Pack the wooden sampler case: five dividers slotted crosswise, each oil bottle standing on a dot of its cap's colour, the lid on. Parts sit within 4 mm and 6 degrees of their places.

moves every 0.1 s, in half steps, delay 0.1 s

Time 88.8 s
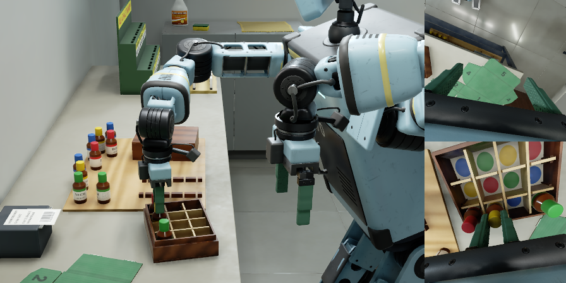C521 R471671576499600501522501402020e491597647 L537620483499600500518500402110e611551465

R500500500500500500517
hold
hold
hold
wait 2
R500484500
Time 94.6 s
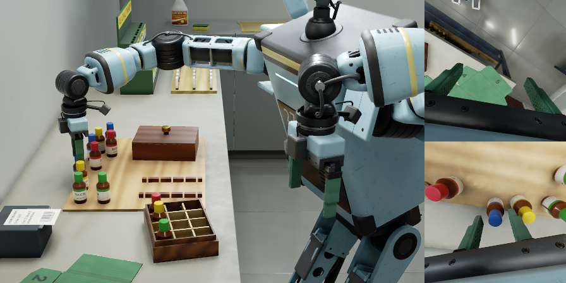C521 R409670649501600501539501408045e471601690 L546620489499600500536500407110e622551485

R500500500500500500460
R500500500500500500460
R500500500500500500460
hold
hold
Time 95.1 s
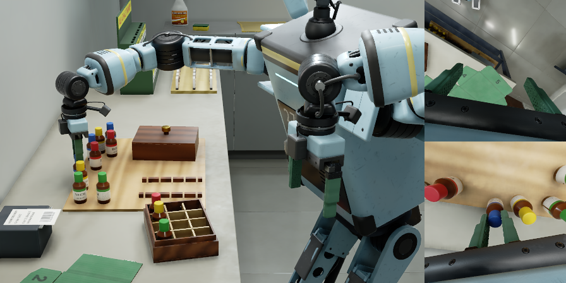C521 R409671649501600501539501408021e471601690 L546620489499600500536500407110e622551485

hold
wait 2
R500486500
R500466500
R500442500e503468506
R504426498
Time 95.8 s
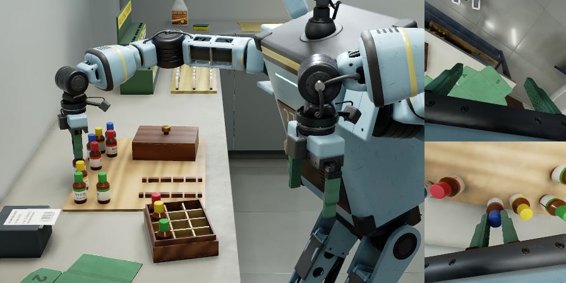C521 R409666649500600501539501408020e471599691 L546620489499600500536500407110e622551485

R509414489
R517412478
R537434453
R554460431e501474492
R561482420e498480484
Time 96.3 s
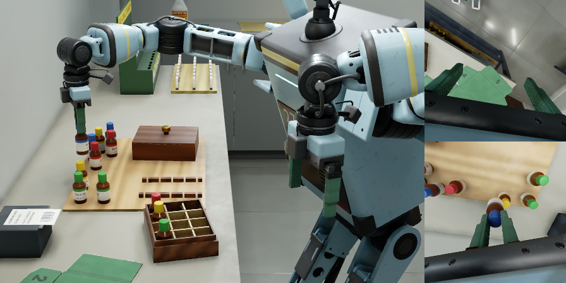C521 R415646641500600501539501408020e472590691 L546620489499600500536500407110e622551485

R563492418e495488478
R563500418e493494473
R563500418e492492467
R565500418e491492461
R565500418e493492459
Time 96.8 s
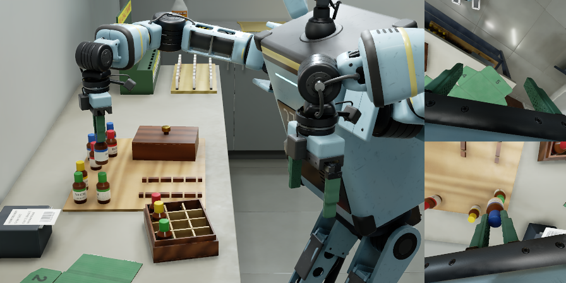C521 R432644618500600501539501408020e471586685 L546620489499600500536500407110e622551485

R565500420500500500500e492492453
R563500418e494492446
R563502418e495492442
R563500418
R565502420
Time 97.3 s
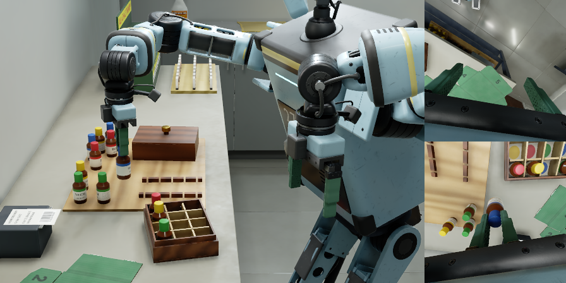C521 R450644596500600501539501408020e469583671 L546620489499600499536500407110e622551485

R565500418
R563504418
R561504420e510496428
R556506429e512496432
R549506438e513500442
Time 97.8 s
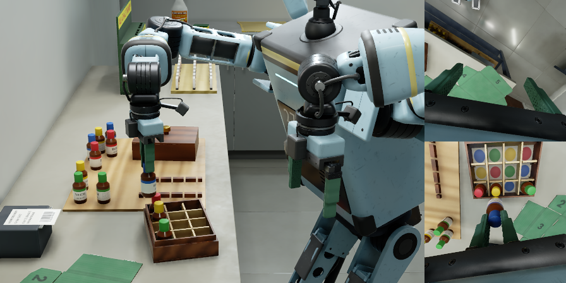C521 R467645573500600501539501408020e470583651 L546620489499600499536500407110e622551485

R535510458e511502456
R519512476
R507510489
hold
hold
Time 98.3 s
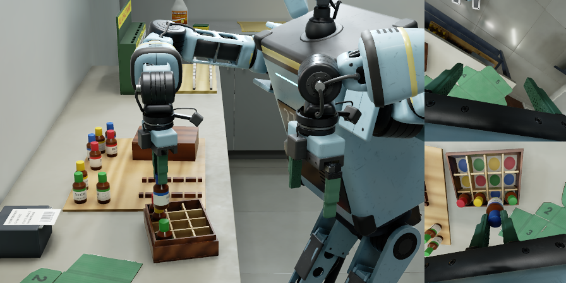C521 R473647565500600501539501408020e472584641 L546620489499600500536500407110e622551485

hold
R500516502
R500532502
R498544500
R498546500
R500542500
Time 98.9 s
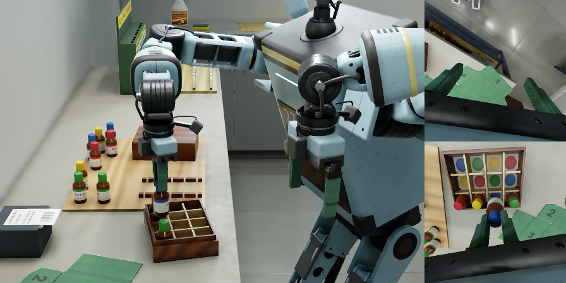C521 R473653565500600501539501408020e472587640 L546620489499600500536500407110e622551485

R500536500
R500534500
R500532500
R500532500e500510496
R500532500
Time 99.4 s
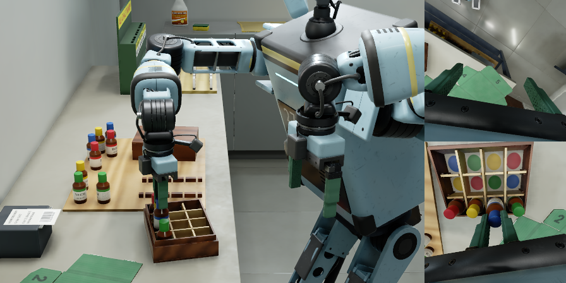C521 R473664565500600501539501408020e471593640 L546620489499600500536500407110e622551485

R500530498
R500526500
R500516500
R500504500
hold
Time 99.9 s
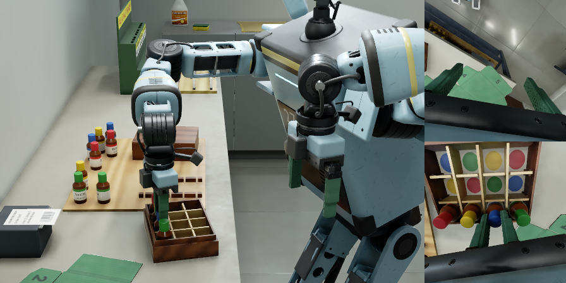C521 R473671565500600501539501408020e471597639 L546620489499600500536500407110e622551485

hold
R500500500500500500517
hold
hold
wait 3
R500484500
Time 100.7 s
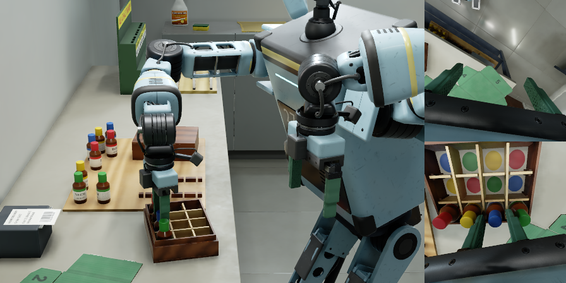C521 R473671565500600501539501408037e471597639 L546620489499600500536500407110e622551485

R500466500500500500508
R498442502
R495432511
R479448543e492466547
R461476575e485478578
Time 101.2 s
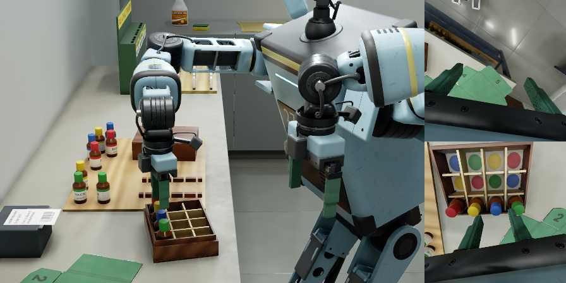C521 R473660566500600501539501408045e471591641 L546620489499600500536500407110e622551485

R453492592e485492592
R453500594e490494588
R453500592
R453500592
R451500594
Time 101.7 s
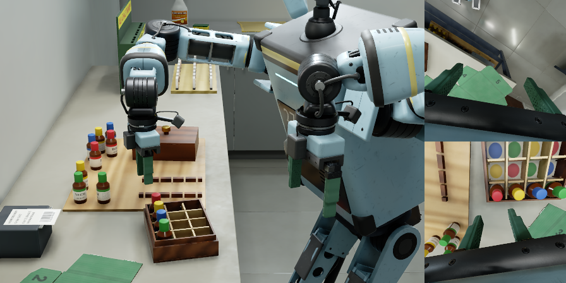C521 R461656589500600501539501408045e468588664 L546620489499600500536500407110e622551485

R451500594
R453500592e513500577
R453500592e517498573
R453498592e521502572
R453500592e522506566
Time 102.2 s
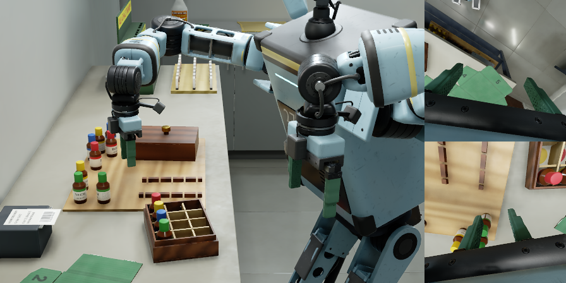C521 R448656615500600501539501408045e471589687 L546620489499600500536500407110e622551485

R453502592e523506562
R453502594e523510556
R451498593e524508551
R451498593e524508546
R453502592e523506540
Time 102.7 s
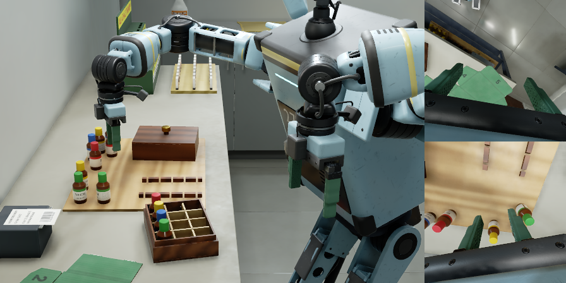C521 R435656641500600501539501408045e477591704 L546620489499600500536500407110e622551485

R453504592e520506534
R453502592e517506528
R453504592e515508522
R451504593e510506515
R453510592e507506509
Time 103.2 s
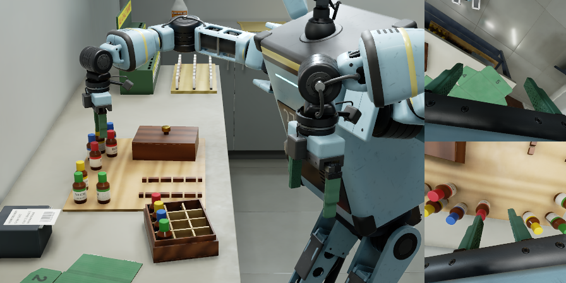C521 R422657667500600501539501408045e482593712 L546620489499600500536500407110e622551485

R457514582
R464514567
R477520545
R487520524
R495512509
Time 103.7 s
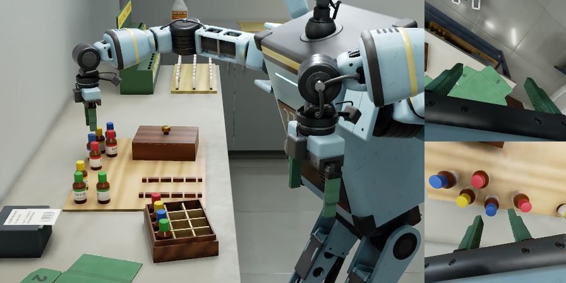C521 R412661687501600501539501408045e483596713 L546620489499600500536500407110e622551485

hold
hold
R500510500
R500524502
R500530502498500500500
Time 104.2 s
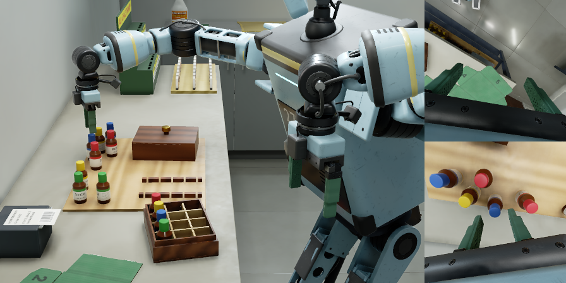C521 R411663688500600501539501408045e482597713 L546620489499600500536500407110e622551485

R500528500
R500524500
R500520498
R500512500
hold
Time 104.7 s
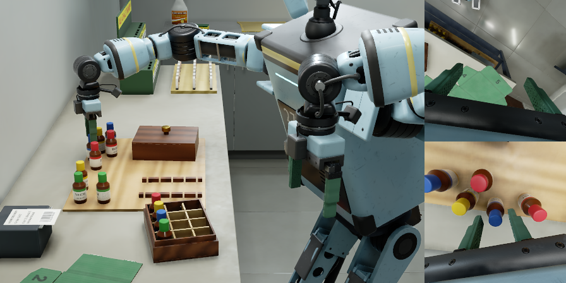C521 R411670689500600500539500408045e482600712 L546620489499600500536500407110e622551485

hold
R500500500500500500460
R500500500500500500460
R500500500500500500462
hold
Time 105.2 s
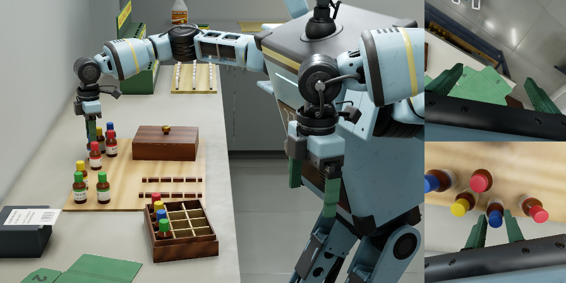C521 R411671689500600500539500408024e482600712 L546620489499600500536500407110e622551485

hold
hold
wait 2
R500484500
R502462498
R503438496
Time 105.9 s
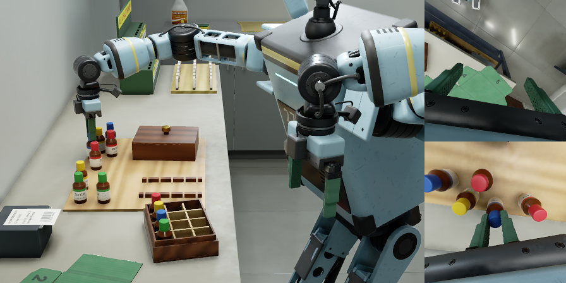C521 R411668689500600500539500408020e482599712 L546620489499600500536500407110e622551485

R507422489e507464505
R517414472
R531418452
R542438433
R548462416
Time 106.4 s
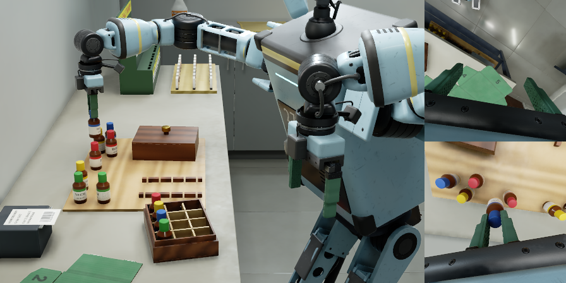C521 R416648680500600500539501408020e484591715 L546620489499600500536500407110e622551485

R551484407
R553494405e492488487
R553500407e487486479
R555500407e483488472
R555500405e480490466
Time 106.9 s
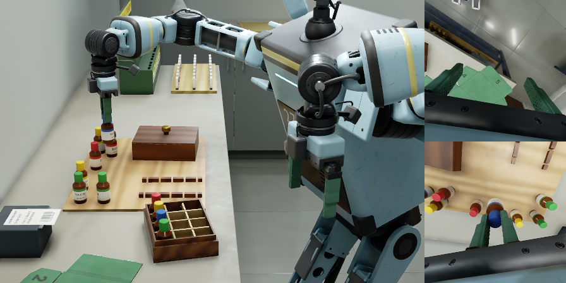C521 R430644655500600501539501408020e483588712 L546620489499600500536500407110e622551485

R553500405e477492460
R553500405e476488454
R555500407
R555500407500500500500
R553502407
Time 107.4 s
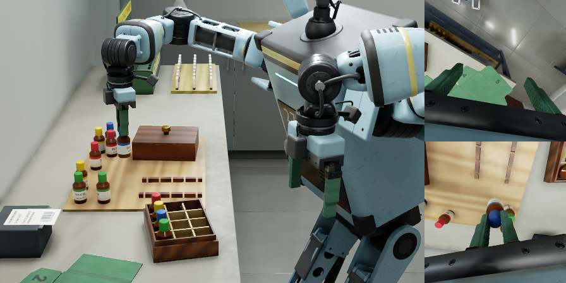C521 R445644629500600501539501408020e477585700 L546620489499600499536500407110e622551485

R553500405e478486430
R553498405e481480424
R555500407
R555502407
R553500407
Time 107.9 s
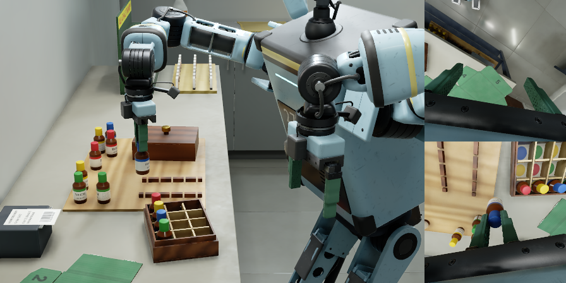C521 R460644603500600501539501408020e471582680 L546620489499600500536500407110e622551485

R553500407e496494412
R555500407e503488405
R555502405
R553502407
R554504409
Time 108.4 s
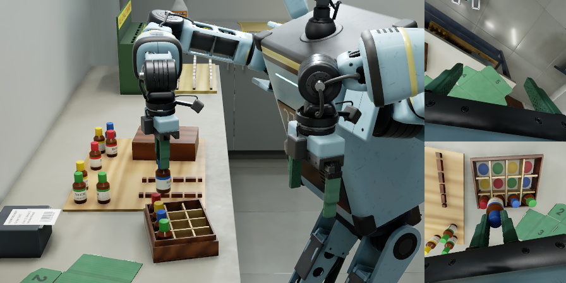C521 R475644577500600501539501408020e470580655 L546620489499600499536500407110e622551485

R548506416
R542506427e525498422
R530508448e520500447
R519510470
R507508487
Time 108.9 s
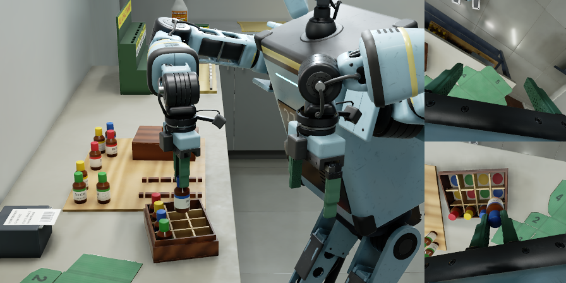C521 R486646557499600501539501408020e476581633 L546620489499600499536500407110e622551485

hold
R500500500
hold
hold
hold
R500516500
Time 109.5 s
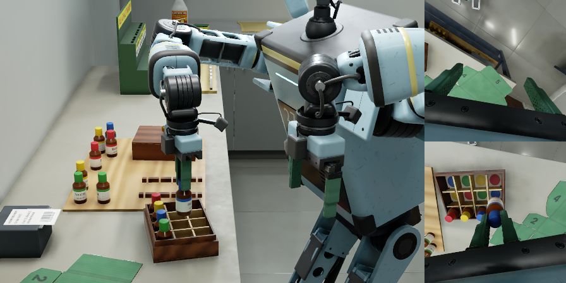C521 R487647556499600500539501408020e476582632 L546620489499600500536500407110e622551485

R500534500
R500546500
R500548500500500502500
R500544500
R500536500
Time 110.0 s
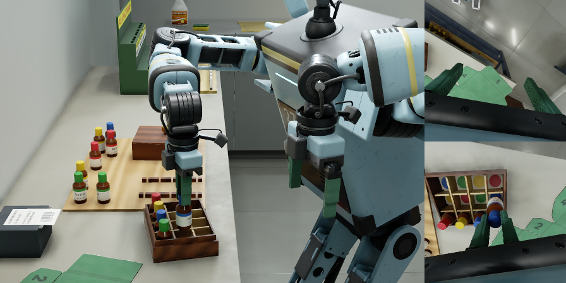C521 R487657556499600501539501408020e476587631 L546620489499600500536500407110e622551485

R498534500e499512494
R498532500
R500532500
R500532500
R500532500
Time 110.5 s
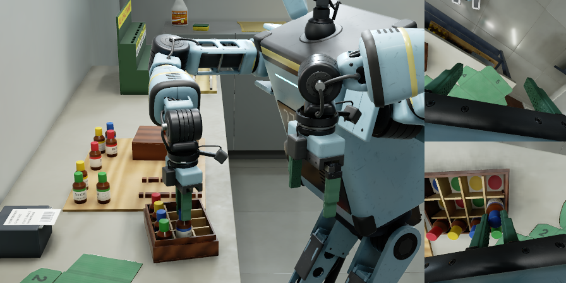C521 R487667556499600501539501408020e475591630 L546620489499600499536500407110e622551485

R500526500
R500516500
hold
hold
R500500500500500500517
hold
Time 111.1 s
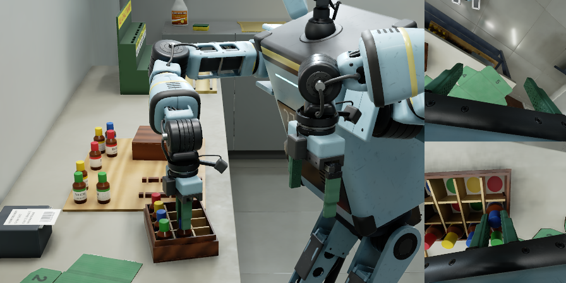C521 R487671556499600501539501408020e475595629 L546620489499600500536500407110e622551485

hold
hold
hold
hold
R500484500
R498464500500500500508
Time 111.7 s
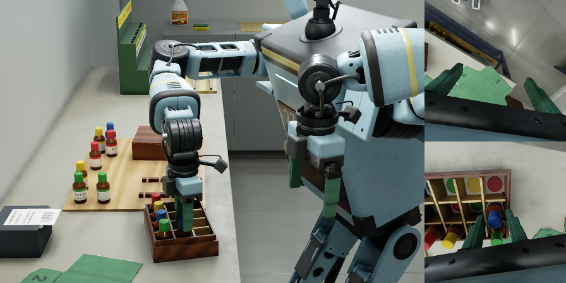C521 R487671557499600501539501408037e475595629 L546620489499600500536500407110e622551485

R495448509
R487446524e493464527
R468464552e484468552
R451488580
R443502593
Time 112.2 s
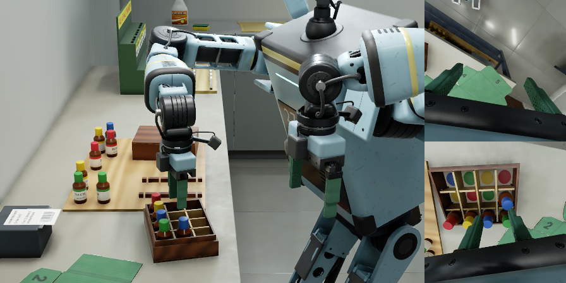C521 R482660565499600501539501408045e473587636 L546620489499600500536500407110e622551485

R441500594
R442500591e487494592
R444500591e493496591
R444500591e499500589
R442500591e504498586
